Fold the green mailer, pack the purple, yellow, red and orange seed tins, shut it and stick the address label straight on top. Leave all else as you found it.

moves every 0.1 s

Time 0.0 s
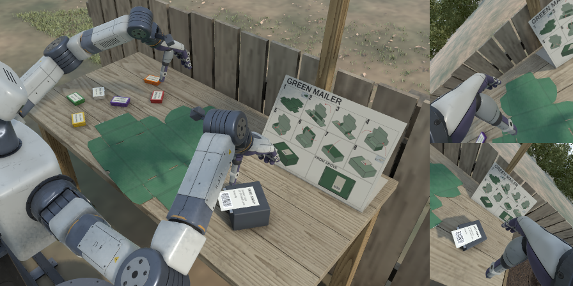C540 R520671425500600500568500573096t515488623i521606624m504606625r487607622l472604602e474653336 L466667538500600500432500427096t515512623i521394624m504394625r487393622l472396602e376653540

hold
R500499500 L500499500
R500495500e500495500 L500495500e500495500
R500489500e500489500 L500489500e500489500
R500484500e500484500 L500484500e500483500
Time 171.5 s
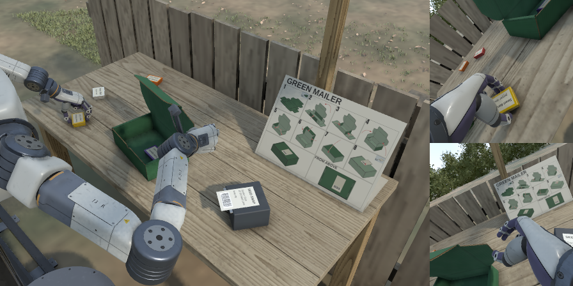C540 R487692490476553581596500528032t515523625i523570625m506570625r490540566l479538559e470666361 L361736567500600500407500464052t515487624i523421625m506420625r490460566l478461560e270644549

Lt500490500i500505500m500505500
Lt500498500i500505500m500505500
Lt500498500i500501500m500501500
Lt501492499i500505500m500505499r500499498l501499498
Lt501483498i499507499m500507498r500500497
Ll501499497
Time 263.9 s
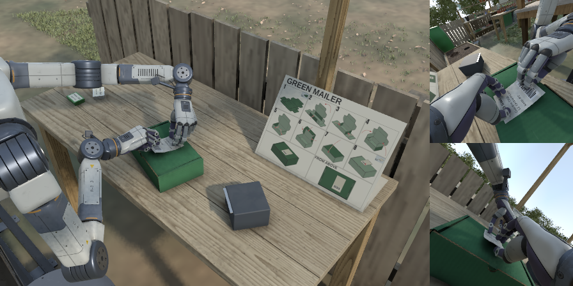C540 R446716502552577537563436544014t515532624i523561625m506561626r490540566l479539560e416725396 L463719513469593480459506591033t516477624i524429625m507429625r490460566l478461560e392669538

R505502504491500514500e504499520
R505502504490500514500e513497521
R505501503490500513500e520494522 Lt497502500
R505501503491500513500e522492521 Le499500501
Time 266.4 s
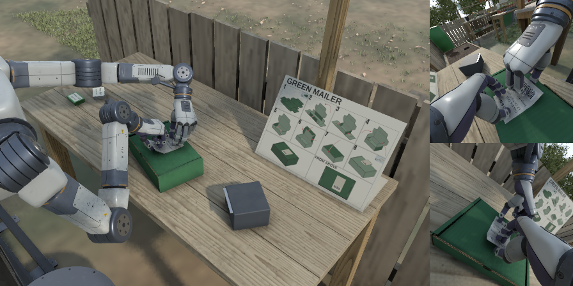C540 R448718503506600504582493557014t515532624i523561625m506561625r490540566l479539560e427719419 L463719513469593480459506591033t516477624i524429625m506429625r490460566l478461560e392668539

R498498499 Lt494503499
R498498499 Lm499498501
R498498499 Lt496503500m500499501
R497498499 Lt499497500i500502500m500502500r500500499l501500499
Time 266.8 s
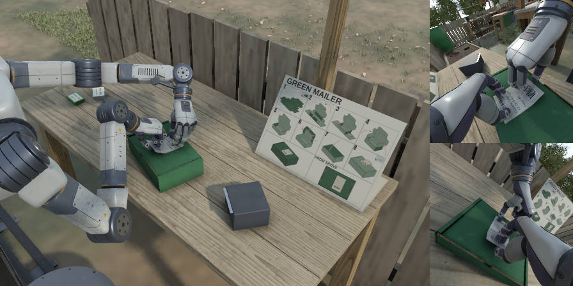C540 R446717503506600504582493557014t515532624i523561625m506561625r490540566l479539560e427719420 L463719513469593480459507591034t515478624i524429625m506429625r490460566l478461560e392668539

R497499499 Lt500491499i500504499m500505499r500500497l501500497
R498499498 Lt501485497i499507498m499507498
R498498498 Lt500487498i499505499r500500497
R497498498 Lt500495499i500501500m499504500r500500497l500500498
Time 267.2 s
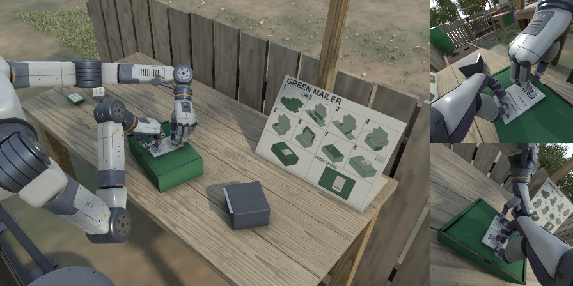C540 R445715501506600504582493557014t515532624i523561625m506561625r490540566l479539560e426719420 L464719512469593479460507591017t516465622i523435624m507431623r490460563l479461557e392669538

Lt499512503i501494502m499498503r500500502l500500502
R499500501 Lm499497503r500500502l500500502
Lm499496503l500501502
Lt498510501i500498500m499496503r500500502l500500502
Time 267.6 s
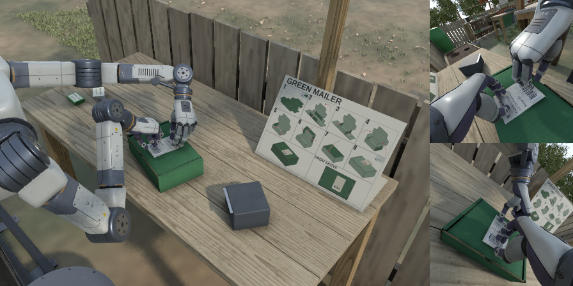C540 R444715501505600504582493557014t515532624i523561625m506561625r490540566l479539560e426719420 L463719513469593479460507591027t517472623i524429626m507430624r491460564l479461558e392669538

Lt498510501
R505500499 Lt497510501
R511497494500501501500 Lt497509501m499496503
R519496489499501502500 Lt497509501
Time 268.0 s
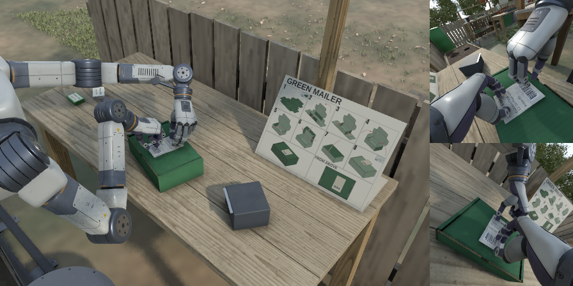C540 R447714499505600504582494557014t515532624i523561625m507561625r490540566l479539560e427719419 L463719513469593479459507591032t516476624i524429625m507430625r491460566l479461560e392668539

R525498486499501502500e513498489 Lm499495503
R527502484498501502500e524494482 Lt497508501
R528503483498502502500e530490478 Lt497508501
R528503483499502502500e529489477 L499507502
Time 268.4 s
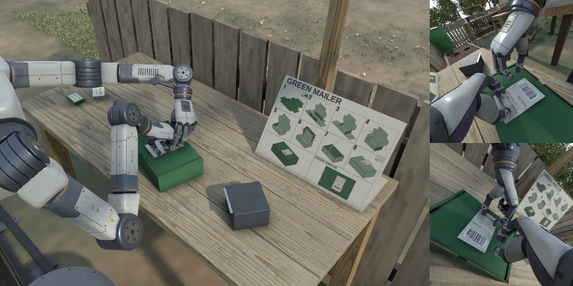C540 R457714492502600501583498555014t515532624i523561625m507561625r490540566l479539560e436717412 L463719513469593479459507591034t516478624i524429625m506430625r491460566l479461560e392668539

R528503483499502502500e522492478 L499502502t496508501m499494503
R524505485499501502500 L498498501502499500500
R517510490499501501500 L496494499503498498500t497503501
R508510495 L492492496505496494500t501496500m499497500
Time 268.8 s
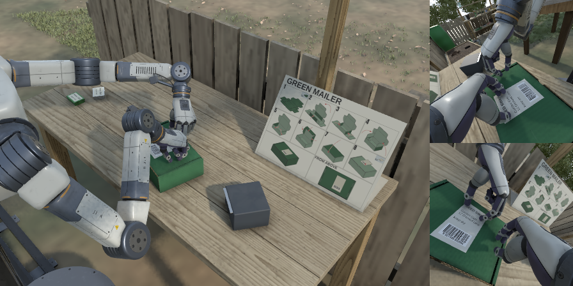C540 R466717486500600500584500554014t515532624i523561625m507561625r490540566l479539560e442715404 L463717513472594482458505590044t512485625i524429625m505424628r491460566l479461560e390669542

R503506497 L488494493508494490500t502493499m500502498
L484498491510492488500t503494499m501504498
L484500489510492488500m501504498
L486502490508493489500
